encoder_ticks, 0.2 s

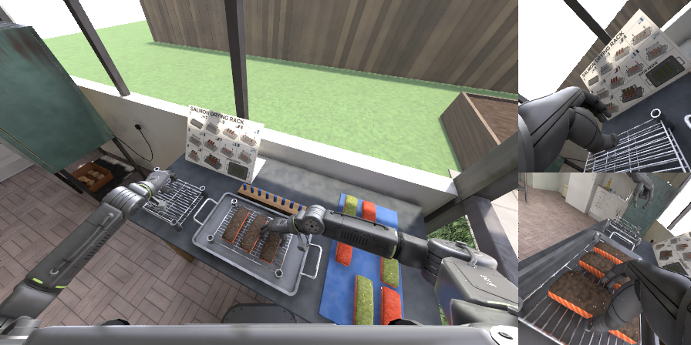R joints 36 44 -76 106 67 -38 -10, 366 -50 52, -19 15 -97, 43 90 5, 59, tips 13 3 105, 20 75 105, 5 75 105, -8 34 53, -19 33 48. L joints -1 52 -10 111 27 -38 25, 529 332 175, 39 -1 -92, -91 14 -39, 27, tips 13 -20 104, 20 -59 105, 6 -59 105, -8 -33 56, -18 -33 50. Torso joints 872. Base. Head 0 49. Camera 131 1 700, 66 0 -75, 0 -100 0
2456,2553,1186,3251,2813,1618,1931,59,13,3,105,20,75,105,5,75,105,-8,34,53,-19,33,48,2033,2645,1931,3311,2350,1621,2337,27,13,-20,104,20,-59,105,6,-59,105,-8,-33,56,-18,-33,50,872,0,0,2048,2048,2602

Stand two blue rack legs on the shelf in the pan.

2480,2572,1213,3303,2787,1576,2007,44,13,12,105,20,65,105,5,65,105,-8,34,55,-18,33,49,2062,2625,1903,3312,2343,1594,2332,26,13,-20,104,20,-59,105,6,-59,105,-8,-33,56,-18,-33,50,872,0,0,2048,2048,2602
